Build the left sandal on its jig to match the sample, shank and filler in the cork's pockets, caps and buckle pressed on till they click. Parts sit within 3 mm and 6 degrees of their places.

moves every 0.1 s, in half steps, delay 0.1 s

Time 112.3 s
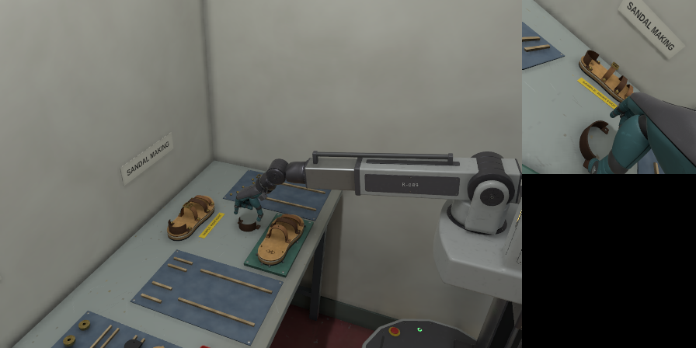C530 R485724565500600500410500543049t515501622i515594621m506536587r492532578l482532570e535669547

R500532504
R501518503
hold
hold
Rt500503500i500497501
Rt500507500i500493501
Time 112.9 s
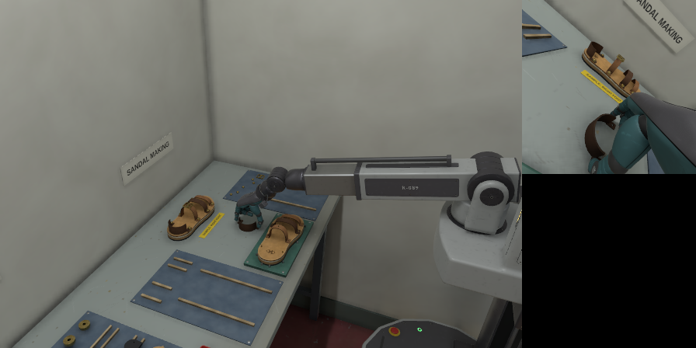C530 R485731565500600500410500543048t515502622i515593621m506536587r492532578l482532570e535675548

Rt500510500i500490501
Rt500506500i500499500
Ri500497500m500500498r500499498l500500499
Rt501509500i501491501m500498496r500499496l501499497
Rt501512500i501485501m500498496l501499496
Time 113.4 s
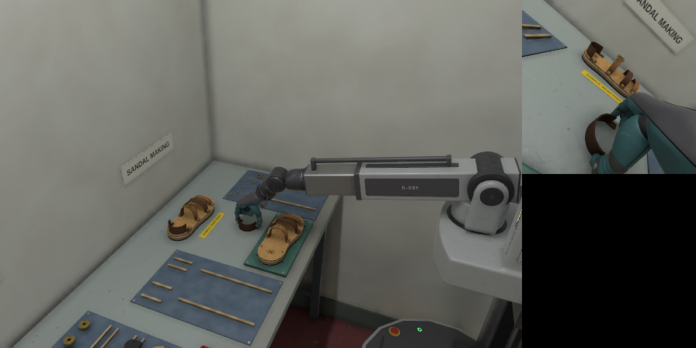C530 R485731565500600500410500543039t515508622i515587622m506536585r492531577l482532569e535675548

Ri501487501m500498496r500499496l502499496
Rt501519498i501482501m500498496r500499496l501499496
Ri501484500m500498496r500499496l501500496
Rt501520497m501499496r500499496l501499496
Rt501519498m501499496r500499496l501500496
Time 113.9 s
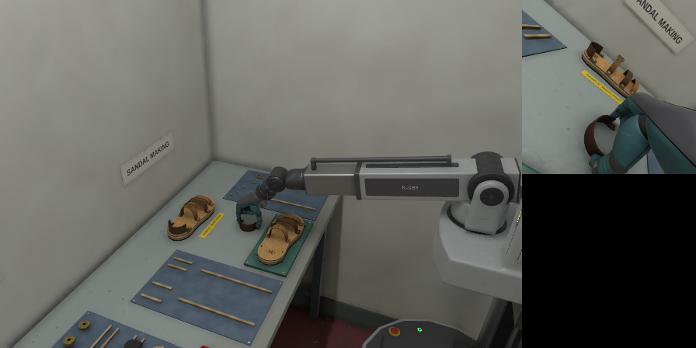C530 R485731565500600500410500543036t515507622i515583623m507533578r492529571l484530562e535675548

Rm501499496r500499496
Rm500499496r500499496l500500498
R499498502i501487500m500499496r500499496l500500498
R499482502
R499458502m500500497r500500496l500501499
R500432500
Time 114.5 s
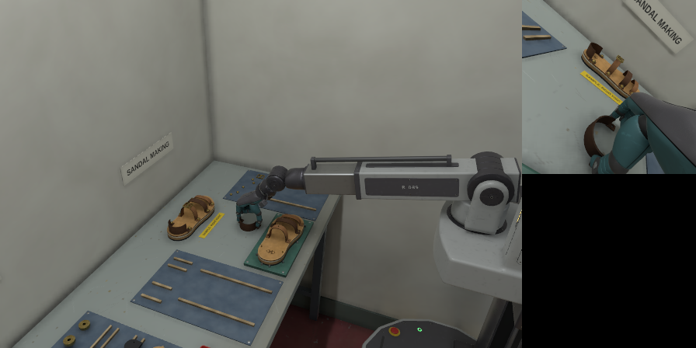C530 R485728566500600500410500543036t515506622i516583623m507531573r492528567l484530558e535671548

R501412496
R511408476500498500500t502520498i500487500m500501498r500501497
R523412451
R534434427
R541458408498498499500
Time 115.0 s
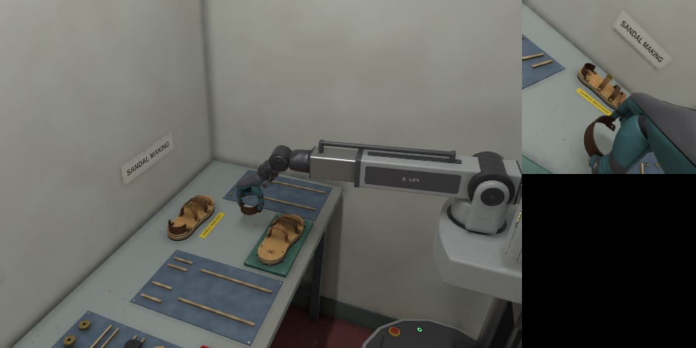C530 R488704557500600501409499542036t515506622i515583623m507532570r492529564l483531557e540652539

R544478399
R546492395
R547512398
R543530403498498499500
R532554425
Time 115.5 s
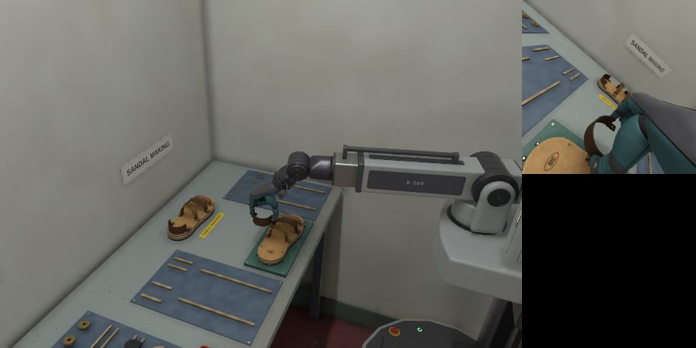C530 R499701532500600500409499542036t515506622i515583623m507532570r493529564l483531557e551650519

R523570451
R511564476
R502548494
R499526502
hold
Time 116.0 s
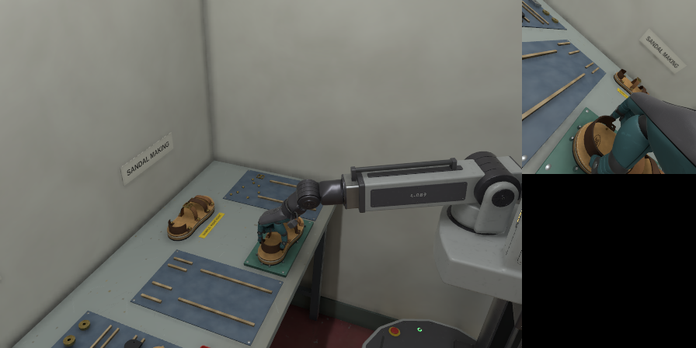C530 R504717519500600500409500541036t515506622i515583623m507532570r493529564l483531557e556664510

R499500502500498500500
hold
hold
R497506507496500499500
R495514509494500498500
